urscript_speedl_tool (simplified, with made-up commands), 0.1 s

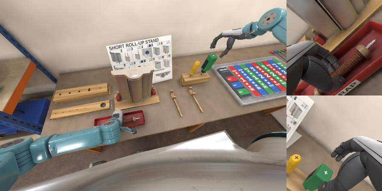R 419 359 538, -10 100 2, -24 -4 97, 66, tips 15 6 124, 24 87 125, 6 87 125. L -127 599 209, 0 100 1, 20 1 -98, 20, tips 16 -29 124, 23 -65 126, 6 -63 125. Base. Camera 623, 0 84 55, 100 0 0

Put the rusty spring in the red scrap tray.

right: speedl(in_tool([0.000, 0.000, 0.000, 0.00, 0.00, 0.00]), a=5)
right: rq_move(79)
right: set_thumb([0.000, 0.000, 0.000])
right: set_index([0.000, 0.000, 0.000])
right: set_middle([0.000, 0.000, 0.000])
left: speedl(in_tool([0.000, 0.000, 0.000, 0.00, 0.00, 0.00]), a=5)
left: rq_move(185)
left: set_thumb([0.000, 0.000, 0.000])
left: set_index([0.000, 0.000, 0.000])
left: set_middle([0.000, 0.000, 0.000])
set_base([0.000, 0.000, 0.00])
